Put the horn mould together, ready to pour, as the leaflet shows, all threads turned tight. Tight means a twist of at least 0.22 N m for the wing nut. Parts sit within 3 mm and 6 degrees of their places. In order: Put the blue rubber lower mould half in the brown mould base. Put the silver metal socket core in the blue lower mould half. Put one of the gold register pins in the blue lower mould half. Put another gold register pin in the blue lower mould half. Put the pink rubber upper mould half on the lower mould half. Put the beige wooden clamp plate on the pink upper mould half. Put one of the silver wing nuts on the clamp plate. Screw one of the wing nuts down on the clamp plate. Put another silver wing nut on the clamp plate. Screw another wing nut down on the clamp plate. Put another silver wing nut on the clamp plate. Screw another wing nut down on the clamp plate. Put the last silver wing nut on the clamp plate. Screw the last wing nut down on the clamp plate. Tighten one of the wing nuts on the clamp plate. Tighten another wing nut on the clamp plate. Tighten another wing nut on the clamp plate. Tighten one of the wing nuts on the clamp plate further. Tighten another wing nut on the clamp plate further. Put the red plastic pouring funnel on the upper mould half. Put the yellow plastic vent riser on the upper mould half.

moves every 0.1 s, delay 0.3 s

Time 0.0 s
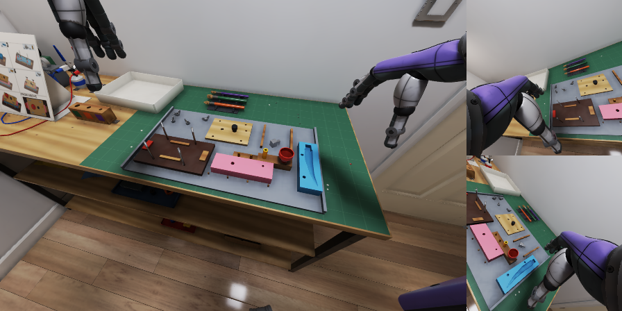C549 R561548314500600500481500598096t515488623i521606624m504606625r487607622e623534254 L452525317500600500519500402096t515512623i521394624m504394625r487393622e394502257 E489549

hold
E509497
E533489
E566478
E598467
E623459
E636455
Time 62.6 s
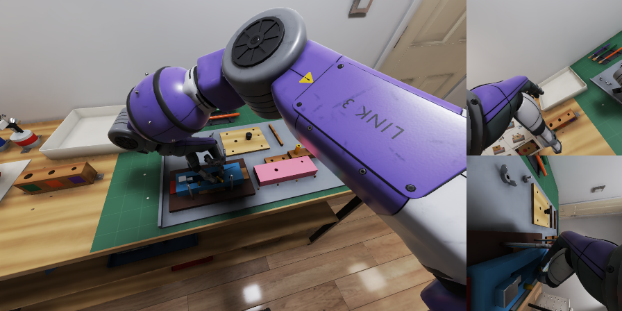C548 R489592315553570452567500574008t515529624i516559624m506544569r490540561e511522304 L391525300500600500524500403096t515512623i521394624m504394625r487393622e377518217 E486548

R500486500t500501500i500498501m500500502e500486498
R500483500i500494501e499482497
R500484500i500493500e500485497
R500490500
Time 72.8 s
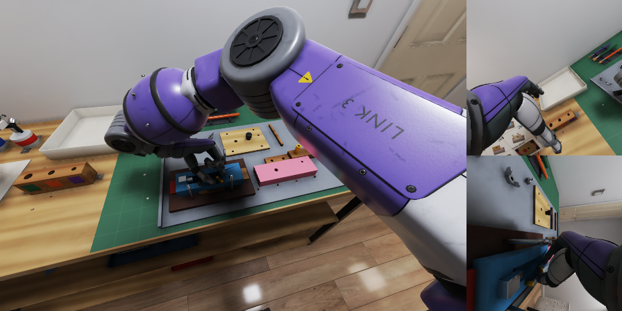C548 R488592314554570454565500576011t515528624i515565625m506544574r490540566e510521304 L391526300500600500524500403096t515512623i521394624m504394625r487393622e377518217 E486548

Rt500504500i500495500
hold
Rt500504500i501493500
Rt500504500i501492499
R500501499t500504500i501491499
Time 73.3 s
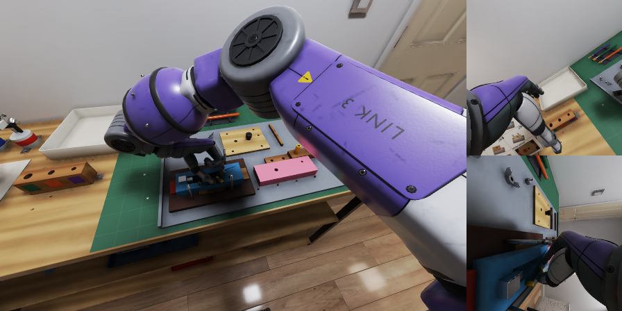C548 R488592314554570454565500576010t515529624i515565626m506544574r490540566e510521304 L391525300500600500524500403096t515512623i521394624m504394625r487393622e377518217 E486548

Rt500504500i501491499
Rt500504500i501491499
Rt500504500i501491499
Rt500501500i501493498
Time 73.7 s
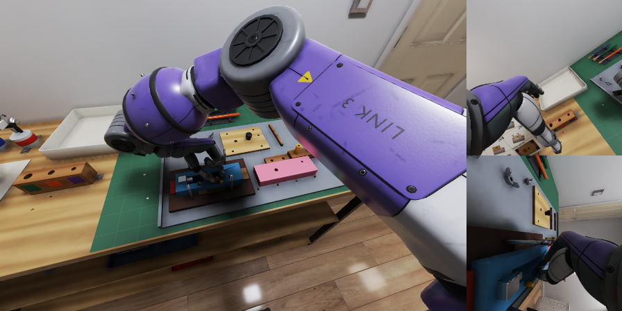C548 R489592314554570454565500576002t515535624i515561626m506544574r490540566e510521304 L391525300500600500524500403096t515512623i521394624m504394625r487393622e377518217 E486548

Rt501505498i502488496m500500499r500500499
Rt501509497i503485495m500500497r500500497
Rt501511496i502485495
Rm500500497r500500497
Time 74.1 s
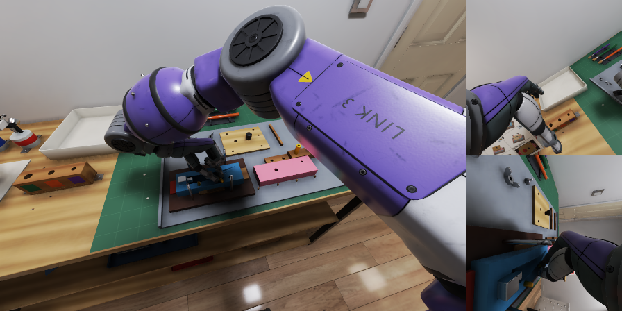C548 R489592314554570454565500576000t515538624i516557627m506544574r490540566e510521304 L391525300500600500524500403096t515512623i521394624m504394625r487393622e377518217 E486548

Rm500500497r500500497
Rt503506498i502490497r500500498
Rt502501500i501497499m500500501r500500501
Rt501498501i500501500
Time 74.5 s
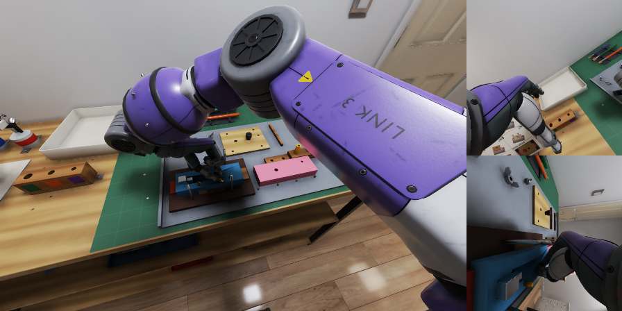C548 R489592314554570454565500576000t514540624i516554626m506544571r490540563e510521304 L391525300500600500524500403096t515512623i521394624m504394625r487393622e377518217 E486548

Rt501497501i499502500
Rt501496501i499502500
Rt502496500i500503500
Rt502493500i499508499m500500501r500500501
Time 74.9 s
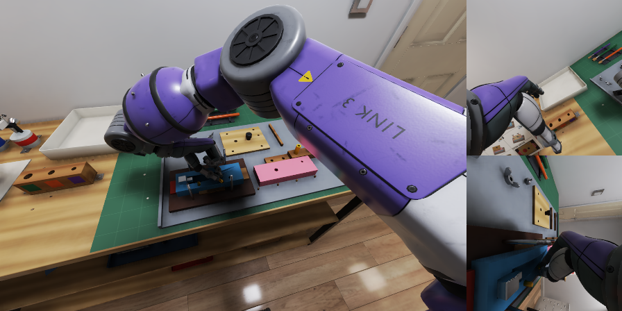C548 R489592314554570454565500576000t513541623i516555626m506544570r490540562e510521304 L391525300500600500524500403096t515512623i521394624m504394625r487393622e377518217 E486548

Rt502488500i499512499m500500502r500500502
Ri499513499r500500503
Rt501496501i499511500m500500502
R500499500i499507500
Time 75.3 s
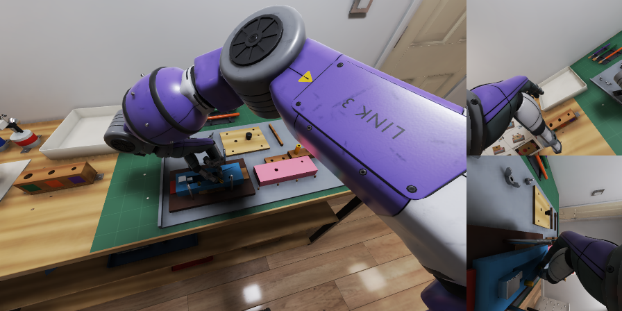C548 R488592314554570454565500576000t514537624i516556626m506544571r490540563e510521304 L391525300500600500524500403096t515512623i521394624m504394625r487393622e377518217 E486548

R500493500t500502500
R500486500i500499501e502488499
R500483500i500495501e500484498
R500484500e500485497
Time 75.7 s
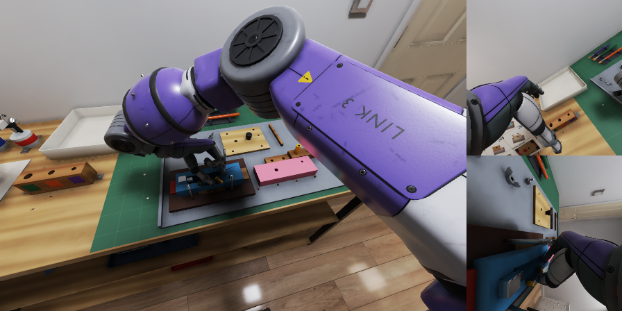C548 R488592314554570454565500576014t515528624i515569625m506544574r490540566e510521304 L391525300500600500524500403096t515512623i521394624m504394625r487393622e377518217 E486548

R500491500i500496500
hold
R500500500
Ri500499500
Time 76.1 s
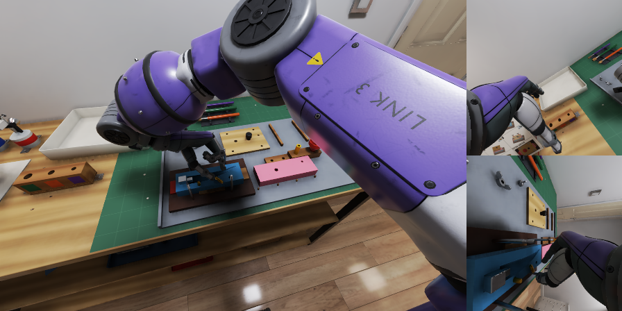C548 R488585314554570454565500576012t515529624i515567626m506544574r490540566e511515303 L391525300500600500524500403096t515512623i521394624m504394625r487393622e377518217 E486548

R500501500
R500508499
R499515499500499500500
R499517499e499515502
R499515500e501517503
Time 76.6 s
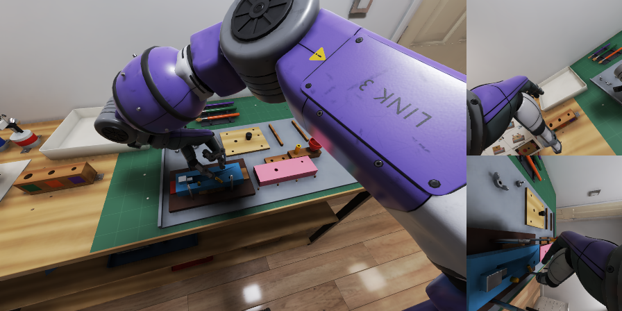C548 R488585314554570454565500576011t515529624i515565626m506544574r490540566e511515303 L391525300500600500524500403096t515512623i521394624m504394625r487393622e377518217 E486548

R500509500e500511502
hold
hold
hold
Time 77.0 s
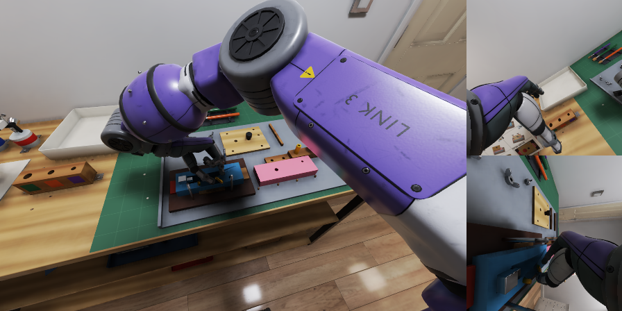C548 R488591314555570454564500577011t515529624i515565626m506544574r490540566e510521304 L391525300500600500524500403096t515512623i521394624m504394625r487393622e377518217 E486548

hold
Rt500503500i501495500
Rt500504500i501494500
Ri501494500
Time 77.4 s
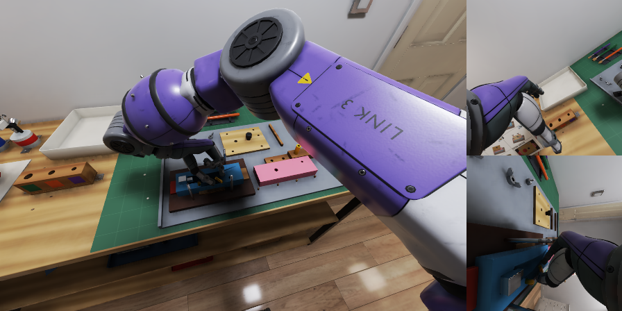C548 R488592314555570454564500577011t515529624i515565626m506544574r490540566e510522304 L391525300500600500524500403096t515512623i521394624m504394625r487393622e377518217 E486548

Rt500503500i501492499
Rt500503500i501491499
Rt500503500i501491499
Rt500503500i501492499
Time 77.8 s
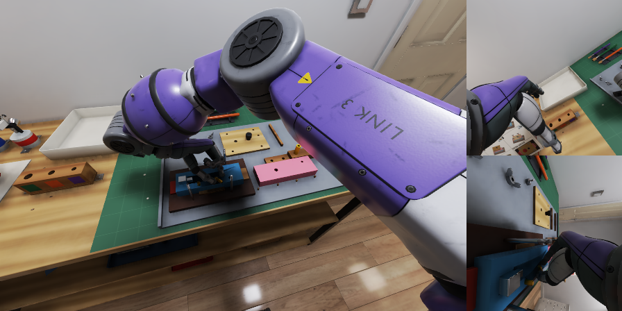C548 R488592314555570454564500577006t515532624i515562626m506544574r490540566e510522304 L391525300500600500524500403096t515512623i521394624m504394625r487393622e377518217 E486548

Rt500503500i501492499
Rt500503501
Rt500504501
Rt500501499i501494498
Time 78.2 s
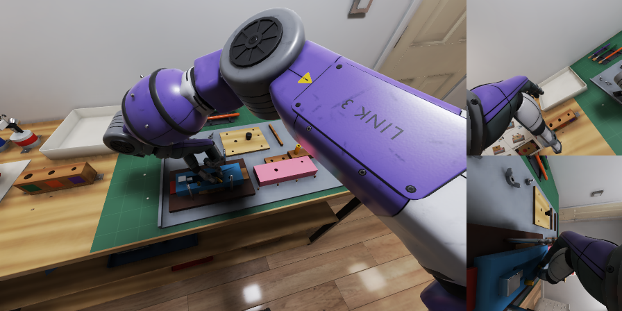C548 R488592314555570454564500577000t515536624i516557627m506544574r490540566e510522304 L391525300500600500524500403096t515512623i521394624m504394625r487393622e377518217 E486548

Rt501506497i502490497m500499499r500500499
Rt501510496i502486495m500500497r500500497
Rt501511496i502485495
Rm500500497r500500497
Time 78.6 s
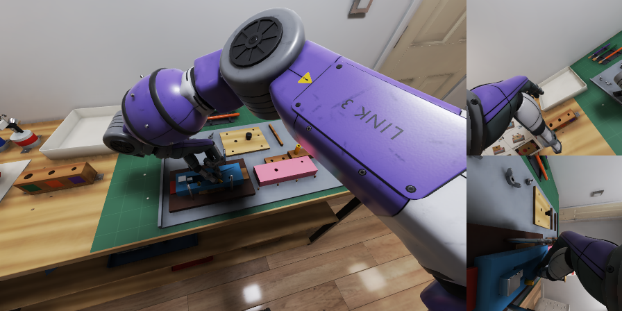C548 R488592314555570454564500577000t515537625i516555626m506544574r490540566e510522304 L391525300500600500524500403096t515512623i521394624m504394625r487393622e377518217 E486548

Rt502510497m500500497r500500497
Rt504507498i502490496m500500497
Rt503502499i501493497m500500497r500501497
hold
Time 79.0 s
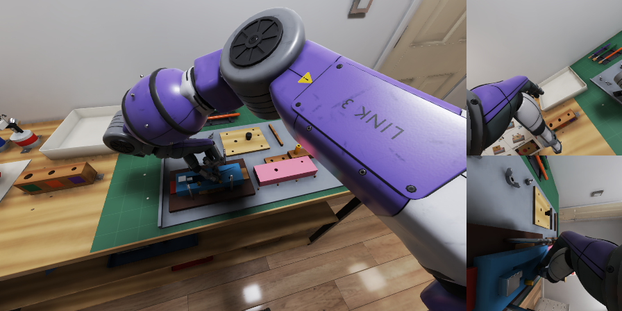C548 R488592314555570454564500577000t513540623i517551626m506544570r490540562e510522304 L391525300500600500524500403096t515512623i521394624m504394625r487393622e377518217 E486548

Rm500500498r500501499
Rt503499500i500503500m500500501r500500502
Rt503493501i499512501m500500505r500499505
Rt503490501i498518501m500500507r500499506
